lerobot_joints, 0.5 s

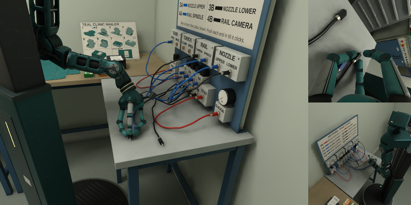R joints 59 -19 98 -27 -44 141, 84 -294 21, -61 -47 -64, -78 49 39, 20, tips 0 -18 153, 17 10 152, -16 9 153. Torso joints 828. Base. Camera -360 -697 444, 73 50 -46, 57 -82 2
{"j1.pos": 59.4, "j2.pos": -18.6, "j3.pos": 98.2, "j4.pos": -26.9, "j5.pos": -43.8, "j6.pos": 141.2, "grip.pos": 14, "thumb_x.pos": 0.0, "thumb_y.pos": -17.6, "thumb_z.pos": 152.7, "index_x.pos": 16.6, "index_y.pos": 9.6, "index_z.pos": 152.4, "middle_x.pos": -15.8, "middle_y.pos": 9.1, "middle_z.pos": 152.7, "t1.pos": 828.4, "forward.pos": 0.0, "left.pos": 0.0, "turn_left.pos": 0.0}

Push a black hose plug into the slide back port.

{"j1.pos": 59.5, "j2.pos": -18.2, "j3.pos": 96.8, "j4.pos": -27.2, "j5.pos": -43.0, "j6.pos": 141.8, "grip.pos": 0, "thumb_x.pos": 0.0, "thumb_y.pos": -3.2, "thumb_z.pos": 145.4, "index_x.pos": -1.0, "index_y.pos": -0.8, "index_z.pos": 143.2, "middle_x.pos": 2.0, "middle_y.pos": -0.9, "middle_z.pos": 142.7, "t1.pos": 828.3, "forward.pos": -0.1, "left.pos": 0.0, "turn_left.pos": 0.0}
